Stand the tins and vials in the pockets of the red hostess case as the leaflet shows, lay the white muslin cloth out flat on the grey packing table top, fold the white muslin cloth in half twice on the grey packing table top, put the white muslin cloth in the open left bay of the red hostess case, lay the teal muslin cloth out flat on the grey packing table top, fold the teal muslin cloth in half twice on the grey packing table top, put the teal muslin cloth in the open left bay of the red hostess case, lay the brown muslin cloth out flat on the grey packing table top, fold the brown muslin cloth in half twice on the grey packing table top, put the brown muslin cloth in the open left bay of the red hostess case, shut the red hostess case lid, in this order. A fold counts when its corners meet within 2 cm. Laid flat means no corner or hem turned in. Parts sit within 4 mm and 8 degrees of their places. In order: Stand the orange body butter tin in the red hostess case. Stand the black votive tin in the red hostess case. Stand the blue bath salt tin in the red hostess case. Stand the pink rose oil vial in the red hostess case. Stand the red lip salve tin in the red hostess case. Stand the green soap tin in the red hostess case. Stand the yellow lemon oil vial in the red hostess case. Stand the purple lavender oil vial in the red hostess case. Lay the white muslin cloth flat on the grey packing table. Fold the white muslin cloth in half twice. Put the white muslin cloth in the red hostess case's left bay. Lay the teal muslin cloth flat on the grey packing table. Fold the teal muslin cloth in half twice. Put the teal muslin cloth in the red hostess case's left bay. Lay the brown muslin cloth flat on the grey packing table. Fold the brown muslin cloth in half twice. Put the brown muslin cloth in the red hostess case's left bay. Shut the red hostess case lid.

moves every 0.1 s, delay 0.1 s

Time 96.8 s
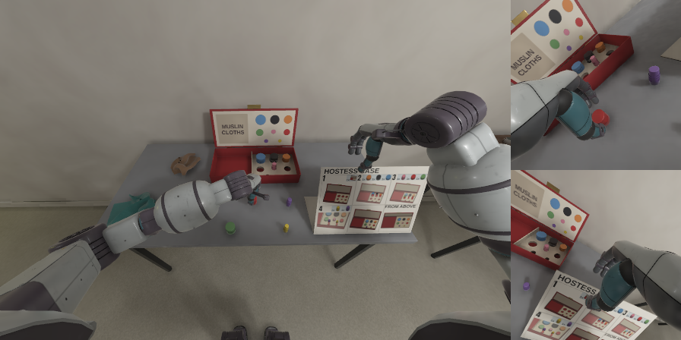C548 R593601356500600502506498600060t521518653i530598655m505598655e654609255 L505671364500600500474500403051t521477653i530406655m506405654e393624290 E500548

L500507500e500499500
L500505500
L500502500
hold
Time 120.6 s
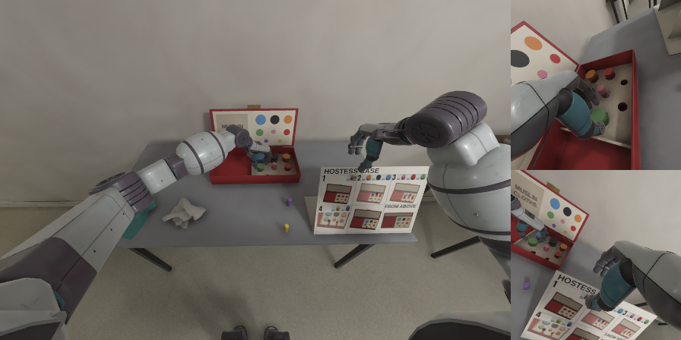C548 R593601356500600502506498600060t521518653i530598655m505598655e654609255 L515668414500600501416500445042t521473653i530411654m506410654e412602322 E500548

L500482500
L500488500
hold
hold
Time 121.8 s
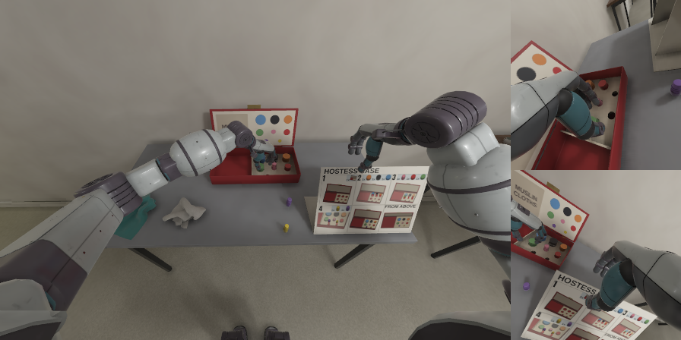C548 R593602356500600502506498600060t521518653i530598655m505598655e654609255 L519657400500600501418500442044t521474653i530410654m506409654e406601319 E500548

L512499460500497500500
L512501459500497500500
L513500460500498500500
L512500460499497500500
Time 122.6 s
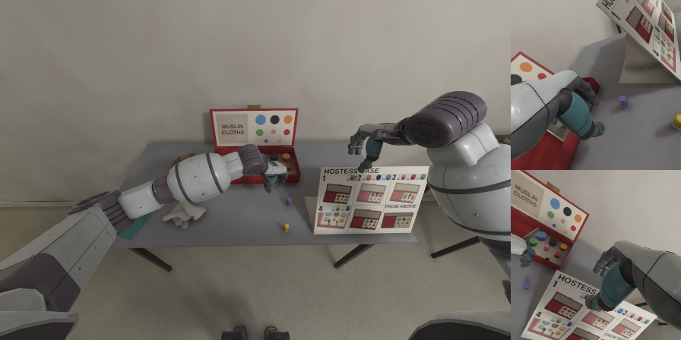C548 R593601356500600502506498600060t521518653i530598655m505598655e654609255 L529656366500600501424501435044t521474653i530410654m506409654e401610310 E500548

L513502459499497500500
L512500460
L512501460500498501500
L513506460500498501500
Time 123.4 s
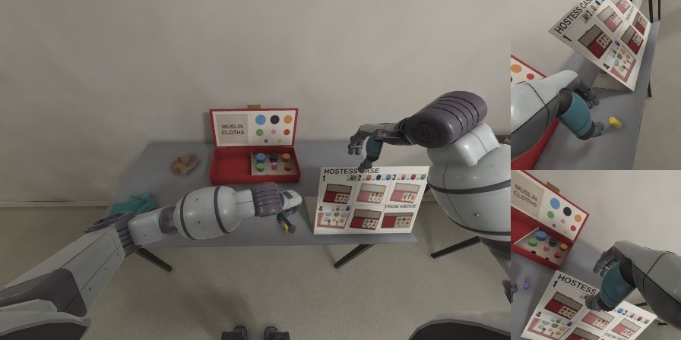C548 R593601356500600502506498600060t521518653i530598655m505598655e654609256 L539659332500600501429501430044t521474653i530410654m506409654e406624301 E500548

L504506487499499500500
L502503493
L501501498
hold
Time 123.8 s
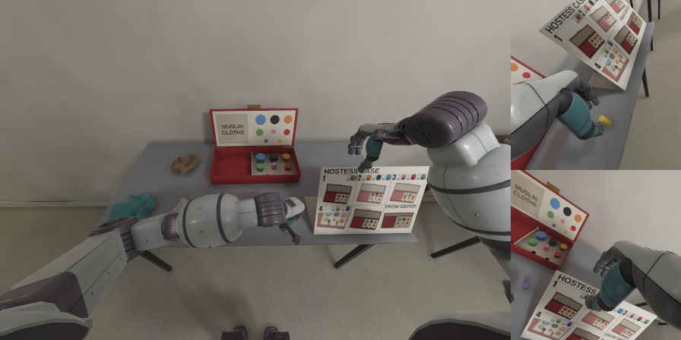C548 R593601356500600502506498600060t521518653i530598655m505598655e654609255 L540662328500600500430500429044t521474653i530410654m506409654e408626299 E500548

hold
L500502500t500499500m500501500
L500505500t500495500i500504500m500505500
L499508500
L499511500
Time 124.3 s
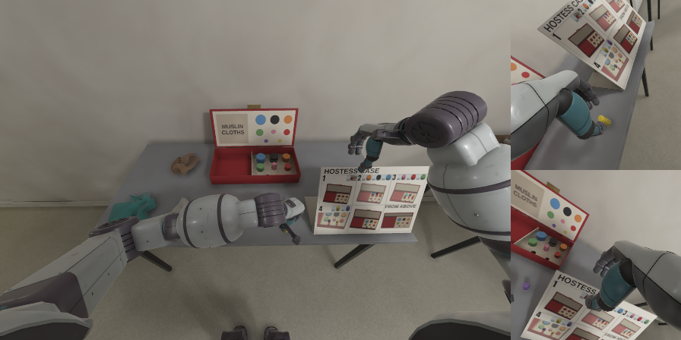C548 R593601356500600502506498600060t521518653i530598655m505598655e654609255 L540663328500600500430500429042t521473653i530411654m506411654e408627298 E500548

L499513500i499500500m500501500
L500514500t501495500i499502500m500501500
L500512500t500500501i500501500
L500510499t500499500m500501500
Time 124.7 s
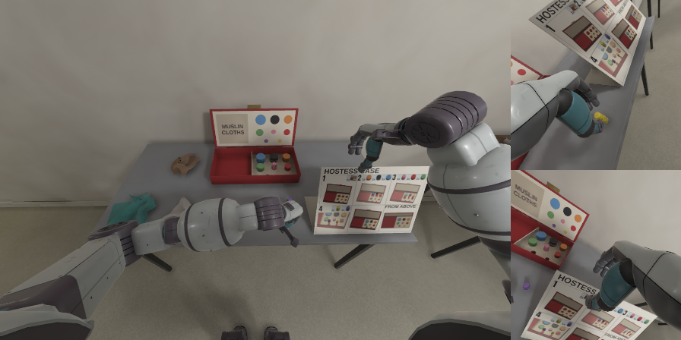C548 R593601356500600502506498600060t521518653i530598655m505598655e654609255 L540668328500600500430500429032t522467653i529414654m506415654e407628296 E500548

L499508500t500502500
L499505500
L500502500m500499500
hold
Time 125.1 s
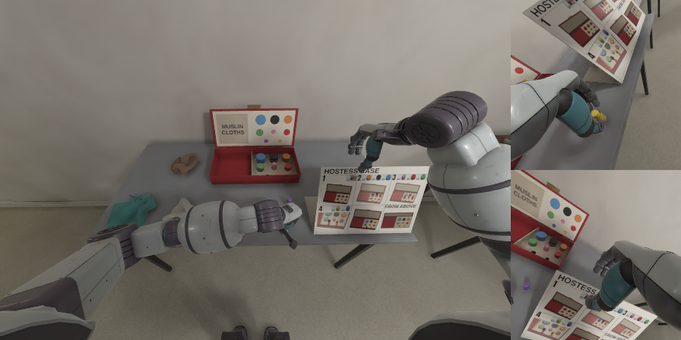C548 R593601356500600502506498600060t521518653i530598655m505598655e654609255 L540671327500600500430500429033t521469653i530415654m506415654e407629295 E500548

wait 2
Lt500497500i500502500m500503500
Lt500495500i500504500m500505500
hold
Lt500496500i500504500m500505500
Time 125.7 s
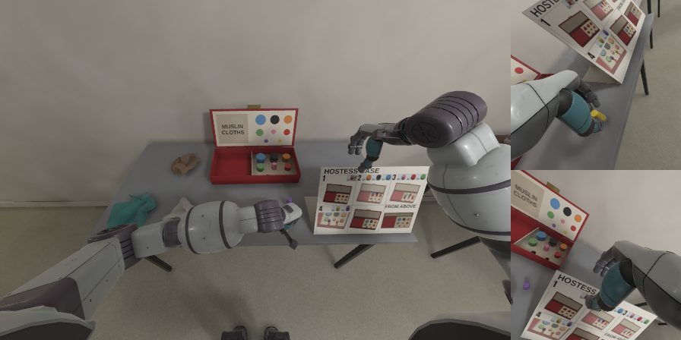C548 R593601356500600502506498600060t521518653i530598655m505598655e654609255 L540671327500600500430500429027t522466653i530417654m506418654e407629295 E500548

Lt500496500i500504500m500505500
Lt500496500i500504500m500505500
Lt500496500i500504500m500505500
Lt500496500i500504500m500505500
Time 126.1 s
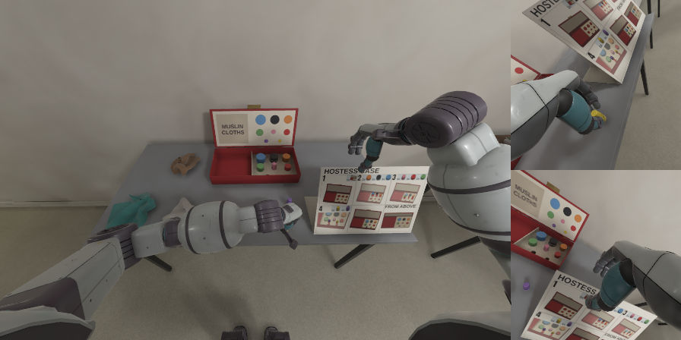C548 R593601356500600502506498600060t521518653i530598655m505598655e654609255 L540671327500600500430500429018t522461653i530422654m506424654e407629295 E500548

Lt500496500i500504500m500505500
Lt500496500i500504500m500505500
Lt500501500i500504500m500505500
Lt500498499i500500499m500500499
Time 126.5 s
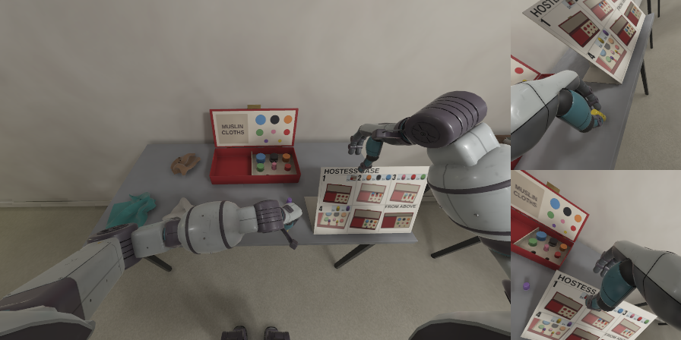C548 R593601356500600502506498600060t521518653i530598655m505598655e654609255 L540671327500600500430500429010t522458654i530426655m506429655e407629295 E500548

Lt500494498i500502499m500500499
Lt500489497i500502499m500500499
Lt500491498i500504499m500502499
Lt500493498
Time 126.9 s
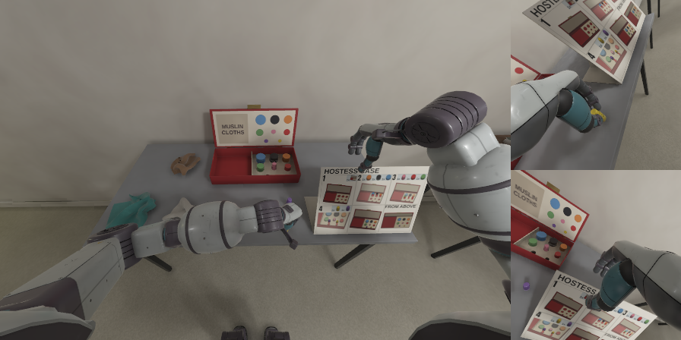C548 R593601356500600502506498600060t521518653i530598655m505598655e654609255 L540671327500600500430500429008t522456653i530426654m506429654e407629295 E500548

Li499505499m500503499
hold
hold
L500495500t500496499i500503499m500502499
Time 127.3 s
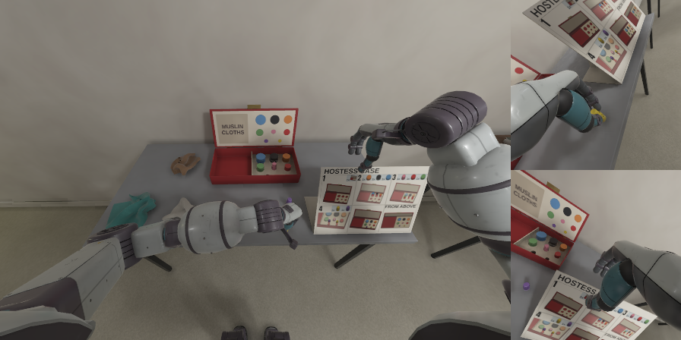C548 R593601356500600502506498600060t521518653i530598655m505598655e654609255 L540671327500600500430500429008t522456653i530427654m506429654e407629295 E500548

L500488500e500494507
L500479500
L500474502500501501500
L501470507500503500500
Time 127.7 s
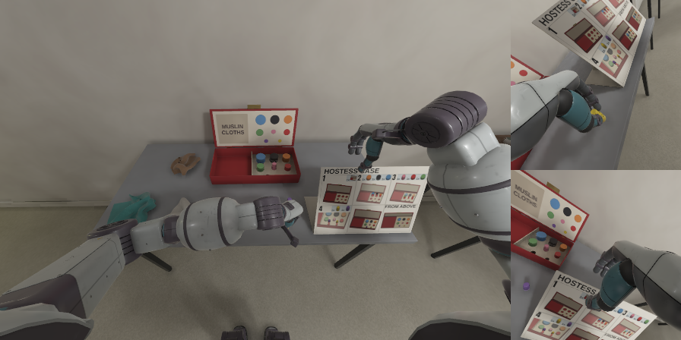C548 R593601356500600502506498600060t521518653i530598655m505598655e654609255 L540666328500600500430500429008t521456653i530427654m506429654e407628297 E500548

L501467516500506500500
L501471525500508500500
L501478531499509500500e499474524
L501486535499509500500t501494499
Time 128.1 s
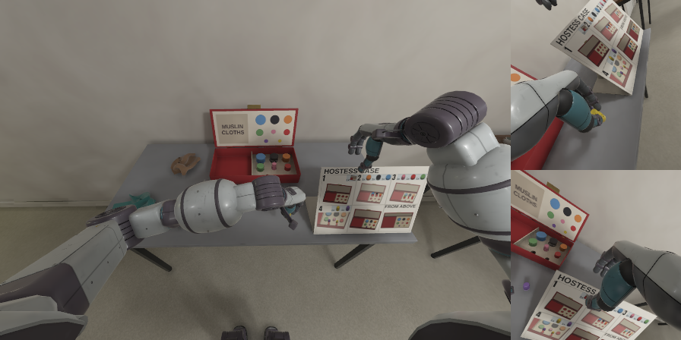C548 R593601356500600502506498600060t521518653i530598655m505598655e654609256 L541653336500600501423501436008t521456653i530427654m506429654e407621305 E500548

L502489538500509500500t501493498i500504498
L502493538500509500500
L501494539500508499500i500505499m500503499
L501496539500508499500
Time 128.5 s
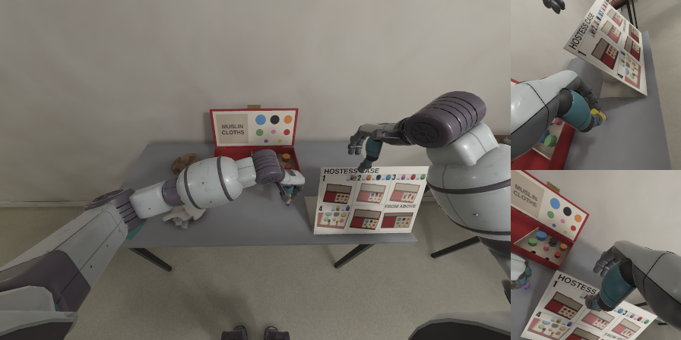C548 R593602356500600502506498600060t521518653i530598655m505598655e654609256 L541649352499600500415500447007t522456653i530427654m506429654e408612313 E500548

L501497539500507499500
L501497539500507500500e507484515
L502498538500508500500e509484515
L502499539500508499500e511486514
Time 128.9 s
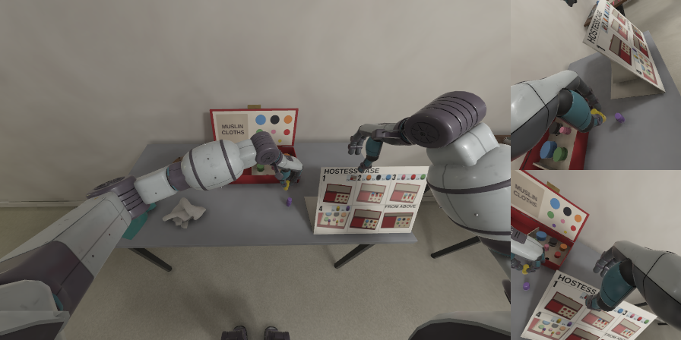C548 R593602356500600502506498600060t521518653i530598655m505598655e654609255 L542647368499600500410499457007t522456653i530427655m505430654e411605319 E500548

L501502539500508499500
L502502538500508500500
L502502538501507500500
L502504538501506499500
